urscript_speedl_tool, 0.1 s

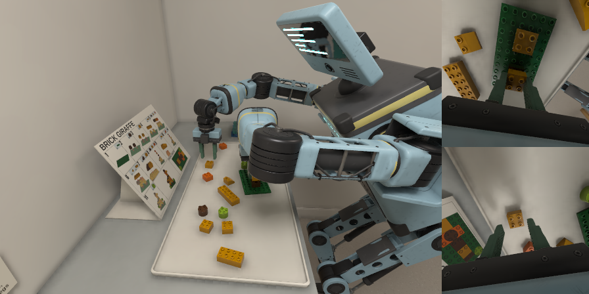R -73 471 884, -1 100 0, 97 1 -23, 44. L 107 472 724, 1 100 1, 100 -1 7, 30. Base. Camera 531, -2 44 90, 100 5 0

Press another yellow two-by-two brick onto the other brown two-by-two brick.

speedl(in_tool([0.000, 0.000, 0.000, 0.00, 0.00, 0.00]), a=5) # right
rq_move(154) # right
speedl(in_tool([0.004, 0.001, 0.026, 0.00, 0.00, 0.00]), a=5) # left
rq_move(208) # left
set_base([0.000, 0.000, 0.00])
